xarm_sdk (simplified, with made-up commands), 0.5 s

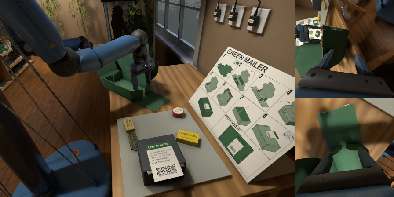R 507 -128 835, 0 -1 -100, -96 -27 0, 80. L 400 168 836, 27 -77 -58, -19 54 -82, 66. Base. Camera 180 -774 1239, 40 72 -56, 86 -50 -3
right.set_servo_cartesian([507.4, -128.3, 834.9, 179.9, -0.6, -74.1])
right.set_gripper_position(720)
left.set_servo_cartesian([400.4, 168.2, 836.5, -125.1, 0.1, -160.5])
left.set_gripper_position(597)
base.move(0.0, 0.0, 0.0)

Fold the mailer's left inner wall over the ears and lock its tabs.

right.set_servo_cartesian([506.9, -127.8, 825.6, 179.1, -0.3, -73.8])
right.set_gripper_position(726)
left.set_servo_cartesian([419.9, 137.3, 833.4, -125.8, 2.1, -157.5])
left.set_gripper_position(542)
